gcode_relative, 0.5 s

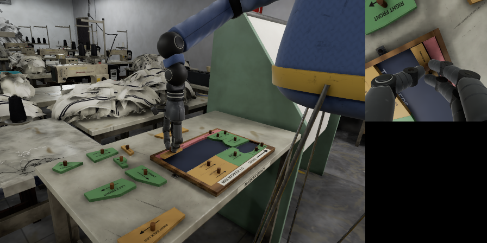R 552 -71 59, 0 0 -100, 86 -51 0, 1, tips 0 -13 176, 15 13 179, -15 8 177. Base. Camera 47 505 427, 59 -73 -33, -76 -64 5

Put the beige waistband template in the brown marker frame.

G91 G1 X2.3 Y1.3 Z-12.2 A0.0 B0.0 C0.0 S0.0
